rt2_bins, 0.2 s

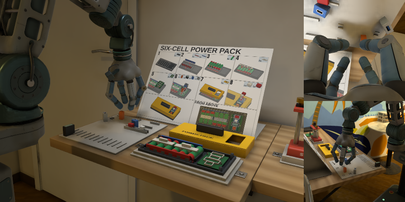R 594 -191 870, 22 -3 -97, 76 63 16, 36, tips 0 -28 158, 28 0 157, 0 28 158, -28 0 157. Base. Camera -248 -485 1095, 94 23 -24, 24 -97 2

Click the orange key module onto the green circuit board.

0 138 140 128 128 126 122 197 128 128 128 128 128 128 128 128 128 128 128 128 128 128 128
